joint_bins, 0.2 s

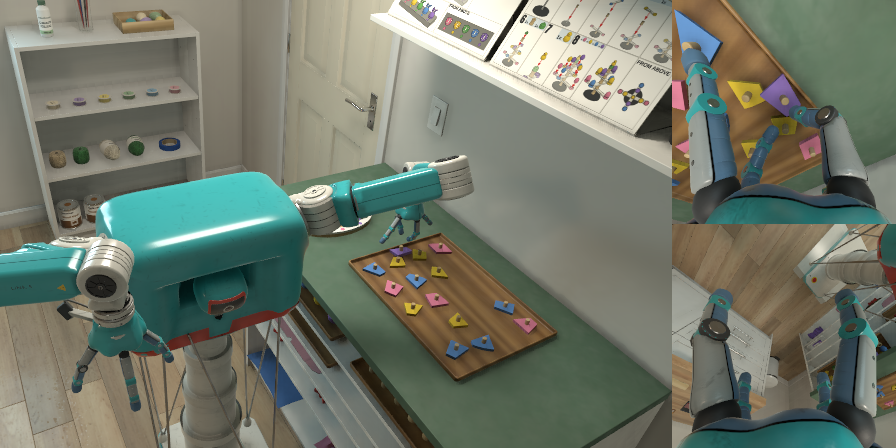R joints 115 78 -77 117 125 -98 -24, 341 -245 323, 0 0 -100, 0 100 0, 126, tips 0 -73 123, 72 0 123, 0 72 123, -72 0 123. L joints 105 79 111 112 77 60 21, -65 644 79, -1 1 -100, -100 -9 1, 21, tips 0 17 123, 90 0 114, 0 -17 123, -96 0 108. Torso joints 446. Base. Camera 1044 -318 1094, -69 44 -57, 48 87 9

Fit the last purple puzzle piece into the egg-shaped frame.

128 128 128 128 128 128 128 255 128 128 128 128 128 128 128 128 128 128 128 128 126 128 129 128 128 129 147 42 128 128 128 128 128 128 128 128 128 128 128 128 128 128 128 128
